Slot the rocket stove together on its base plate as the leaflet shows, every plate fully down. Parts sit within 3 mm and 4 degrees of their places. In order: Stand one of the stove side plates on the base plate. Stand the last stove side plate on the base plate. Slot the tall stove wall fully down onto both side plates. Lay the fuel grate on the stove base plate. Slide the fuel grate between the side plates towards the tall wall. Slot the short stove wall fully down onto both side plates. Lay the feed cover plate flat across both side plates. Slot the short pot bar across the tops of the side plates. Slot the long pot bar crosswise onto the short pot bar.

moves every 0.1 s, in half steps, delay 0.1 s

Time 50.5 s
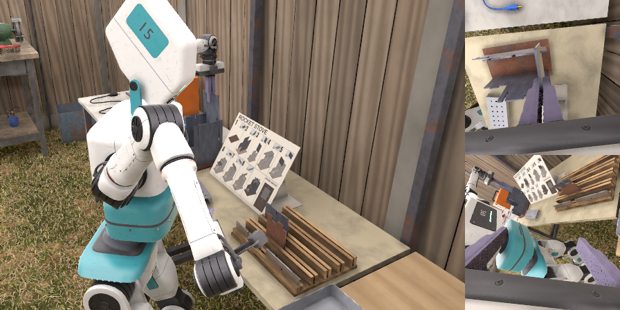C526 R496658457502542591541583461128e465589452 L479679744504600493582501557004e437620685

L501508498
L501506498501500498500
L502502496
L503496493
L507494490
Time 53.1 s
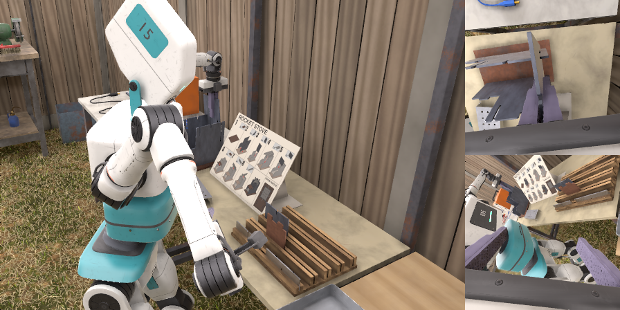C526 R496658457502542591541583461128e465589452 L482694739500600500582500557004e432620684

L502466501
L501442503
L501424503
L499414502
L500416500
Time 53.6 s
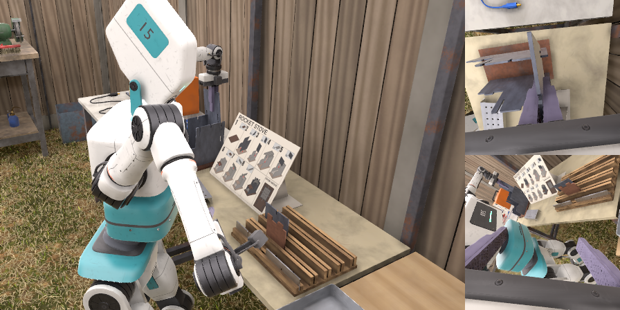C526 R496658458502542591541583461128e465589452 L482682739499600499582501557004e433616683

L500416500
R499502497 L500416500
L500420500
L500424500
L498434499
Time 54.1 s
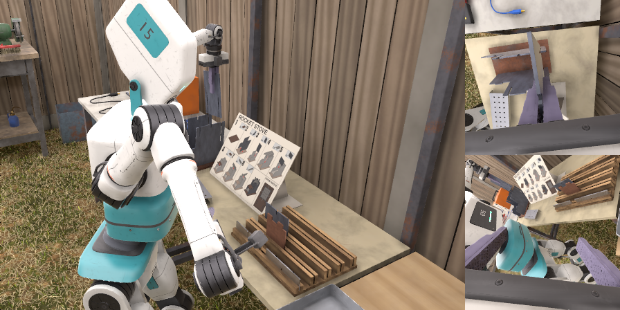C526 R496658457502542591541583461128e465589452 L482661740500600500582500557004e439610681

L498448499
L498470499
hold
hold
L503502495505500503500
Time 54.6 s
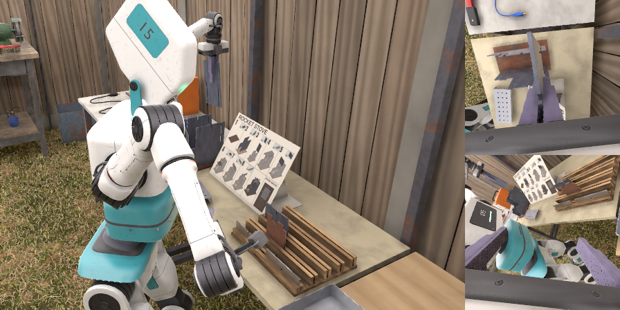C526 R496658457502542591541583461128e465589451 L482653740500600500582500557004e442607680

L505508489508500506500
L506508487510500507500
L505508489508500506500
L502512492
L500516496
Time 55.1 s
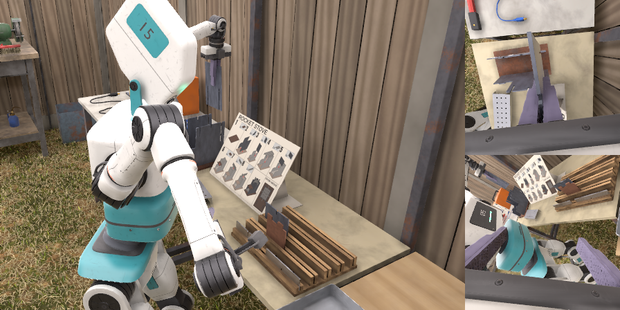C526 R496658457502542591541583461128e465589451 L484657738495600507582501557004e437606679

L499518497
L499520497502500501500
L503526495504500502500
L506532492505500503500
L507540486505500504500
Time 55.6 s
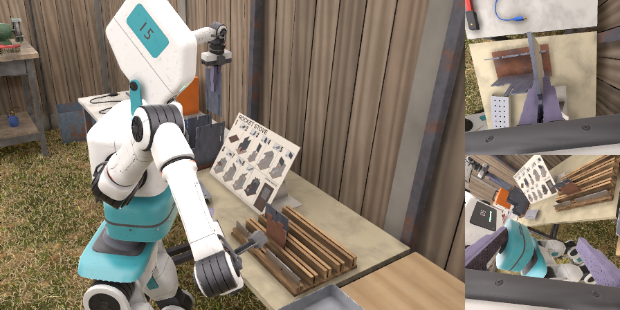C526 R496658457502542591541583461128e465589451 L484665737494599508582500557004e434608680

L508546484506500505500
L510548485506500505500
L509546486505500503500
L508538488504500502500
L503528493504500502500
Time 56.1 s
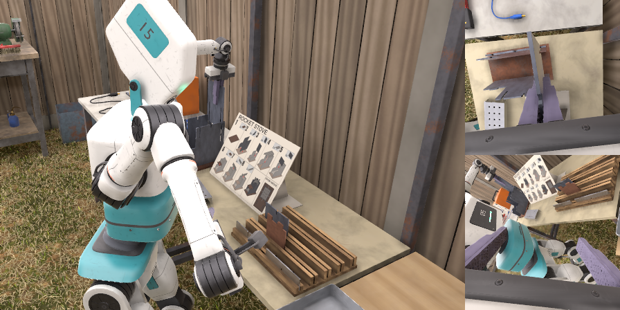C526 R496658457502542591541583461128e465589452 L486679733490599513582501557004e432609680

L502518496
L501512498
L501508498
L500506500
L498502504
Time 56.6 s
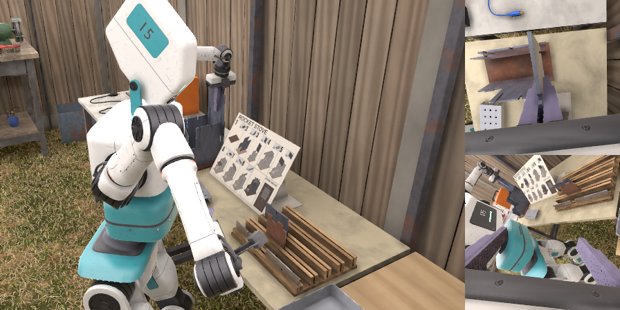C526 R496658457502542591541583461128e465589451 L487684733490598514582501557004e432610681

L496496505
L495494506
L494492508
L495494506
L495494506500500500500
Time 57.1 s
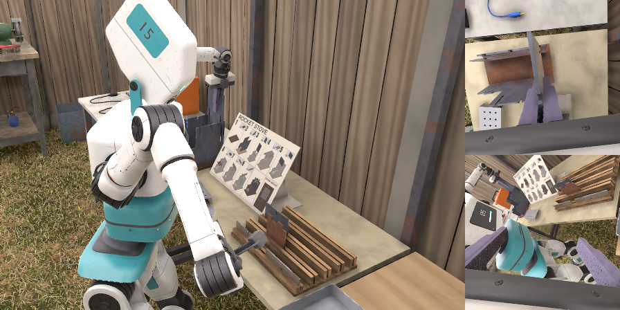C526 R496658457502542591541583461128e465589451 L485685735490598514582501557004e432611681

L494496508497500496500
L493498510494500495500
L493500510492500494500
L494506508494500495500
L497520505
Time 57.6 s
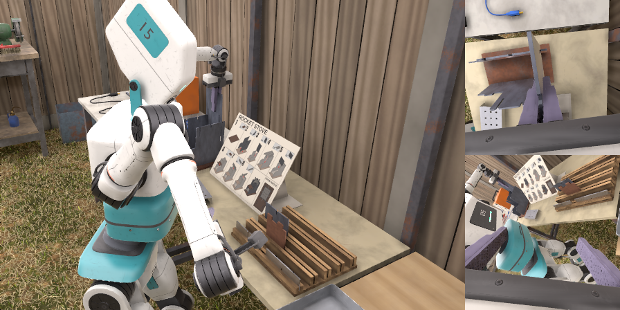C526 R496658457502542591541583461128e465589451 L484686737494600508582501557004e432614682

L499534502
L501544498
L501550498
L501556498
L504576500
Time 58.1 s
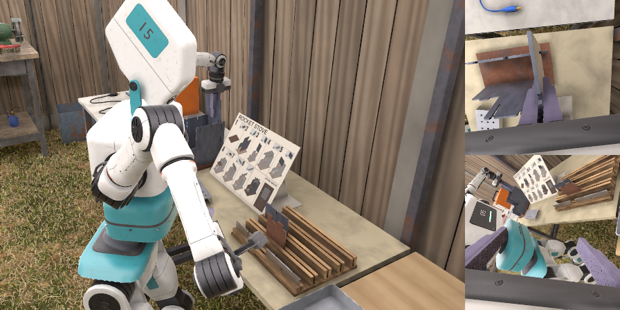C526 R495658457502541591541583462128e465589451 L483694738496600508582499557004e432617683

L506584496
L508572493499502502500
L507558494
L507558494
L507560494
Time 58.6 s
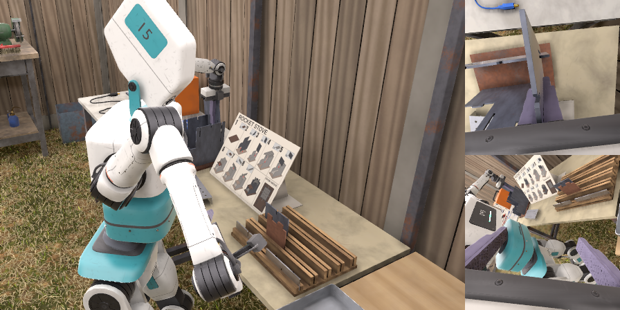C526 R495659456502541591541583462128e465589451 L483701738495600508582499557004e433619684

hold
hold
L507544494
L507526494
L507498494
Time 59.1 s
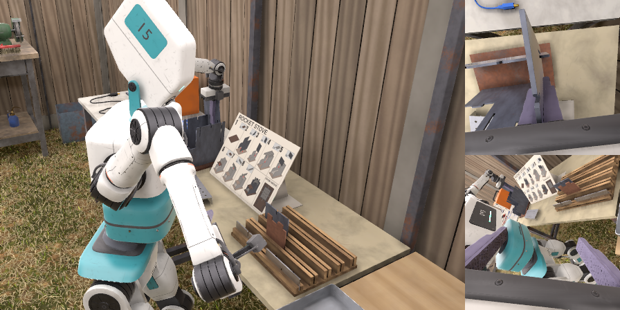C526 R495659457502541591541583462128e465589451 L483701738495600508582500557004e432618684

L507466494
L505434494e494488495
L502412496
L501410498502500501500
L500418500
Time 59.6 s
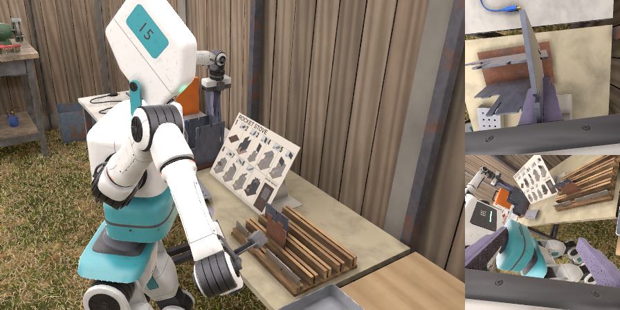C526 R496658457502542591541583461128e465589452 L484687737494600507582501557004e432615682

L500420500
L500420500
L501432498
L501450498
L498472499
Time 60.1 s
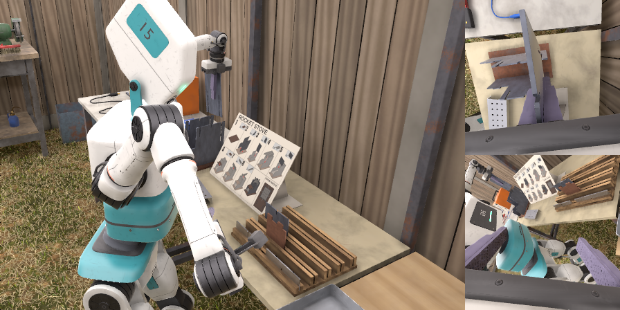C526 R496658457502542591541583461128e465589452 L484669737494600507582501557004e434610680

L498488499
hold
hold
L503504495507500503500
L505514489512500508500
L506518487514500509500
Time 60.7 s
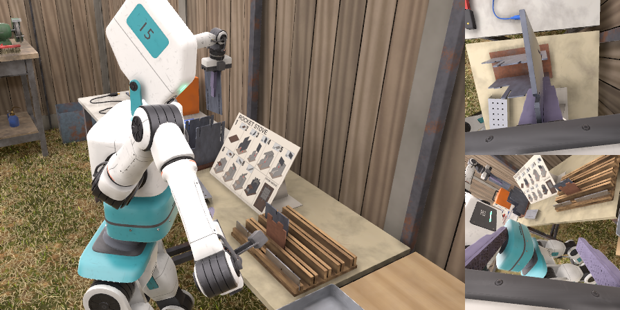C526 R496658458502542591541583461128e465589452 L484670737493599510582500557004e433609680

L506516487513500506500
L502516492507500503500
L499516497
L500518500
L501520498
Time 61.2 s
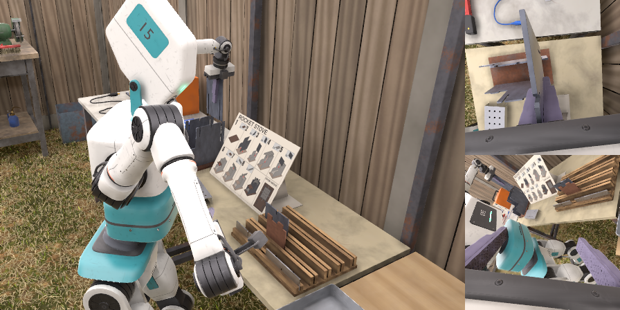C526 R496658457502542591541583461128e465589452 L485676735489598516582500557004e432608679

L501526498
L499534497
L498544499
L500550500
L501550498
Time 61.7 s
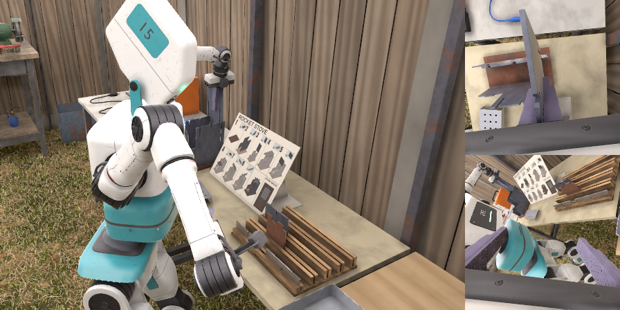C526 R496658457502542591541583461128e465589452 L485687735489598516582500557004e432611681

L501548498
L498542499
L498536499
L500528500
L500524500
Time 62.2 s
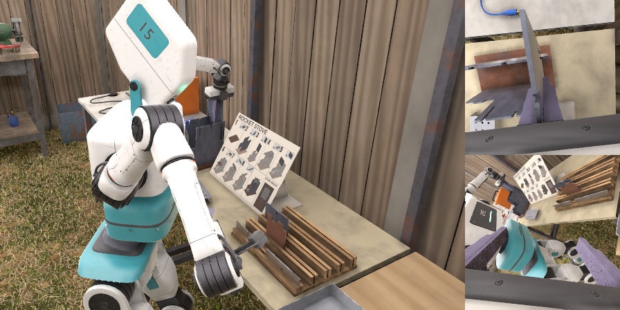C526 R496658457502542591541583461128e465589452 L485700735489598516582500557004e433615683

L496532505
L493540510
L493552510
L494550508
L496548503
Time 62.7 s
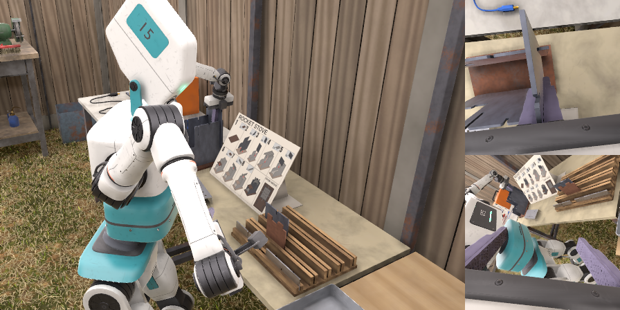C526 R496658458502542591541583461128e465589452 L484712737489598516582500557004e435619684

L500548500
L500540500
L497528501
L497518501
L497514501
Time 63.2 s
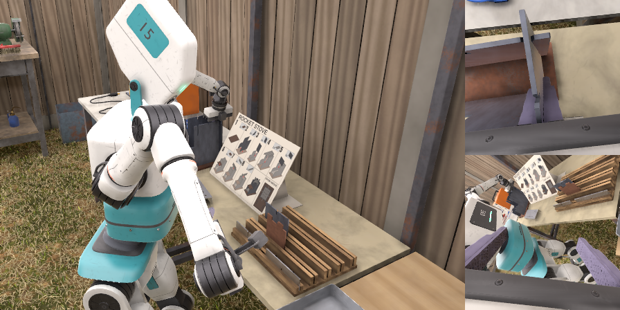C526 R496658457502542591541583461128e465589452 L484724737490598516582500557004e438623686

L499508502
hold
hold
L499512502503500504512
L499510502
hold
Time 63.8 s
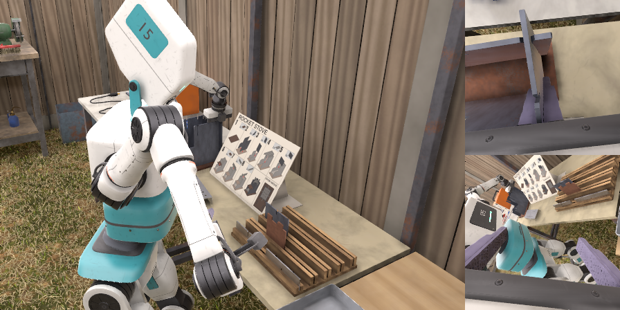C526 R496658457502542591541583461128e465589451 L483724737490598515582500557012e438623686

L500506500
L499500497
L499496497502500501500
L500480500
L500460500
